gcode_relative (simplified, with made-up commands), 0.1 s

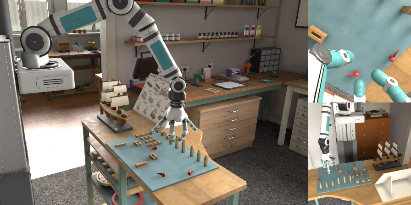R 580 -204 154, 0 1 -100, -21 -98 0, 36, tips 0 -26 147, 113 -37 129, 15 21 146, -15 21 147, -109 -35 133. Base. Camera -27 -1207 703, 42 85 -31, 90 -44 2

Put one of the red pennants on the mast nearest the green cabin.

G91 G1 X3.8 Y-23.9 Z-12.7 A0.1 B-0.1 C-0.9 S35.7
